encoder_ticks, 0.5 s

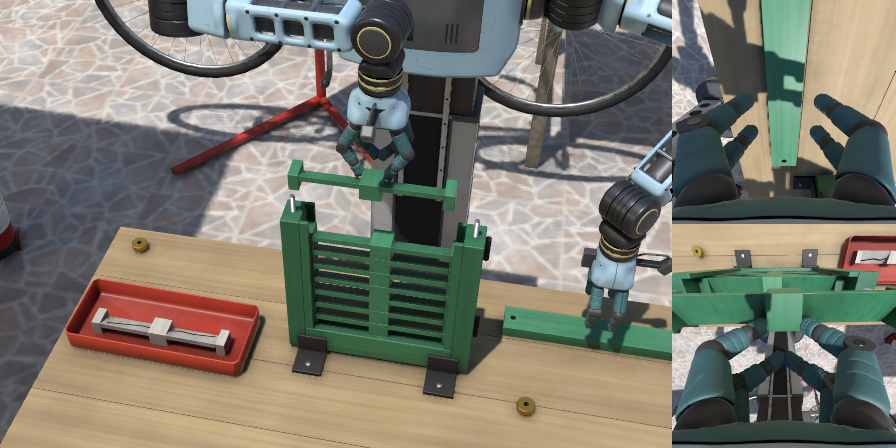R joints 105 21 -88 103 -75 95 -8, 396 -13 1147, 0 -2 -100, 1 -100 2, 25, tips 18 -20 130, 19 21 131, -19 5 126, -19 -5 126. L joints 70 83 -109 118 -114 57 43, 327 357 842, 0 0 -100, 100 1 0, 56, tips 18 36 131, 19 -36 131, -19 -36 131, -19 36 131. Torso joints 781. Base. Camera 1379 158 1987, -70 -17 -69, -22 98 -2
3244,2290,1047,3221,1197,3127,1960,25,18,-20,130,19,21,131,-19,5,126,-19,-5,126,2840,2989,803,3388,754,2698,2537,56,18,36,131,19,-36,131,-19,-36,131,-19,36,131,781,0,0,2048

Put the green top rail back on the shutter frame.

3197,2255,1007,3213,1137,3070,1977,11,18,3,120,19,-14,113,-19,-13,115,-19,13,115,2834,2985,801,3384,746,2690,2542,57,18,36,132,19,-36,131,-19,-36,131,-19,36,131,781,0,0,2048
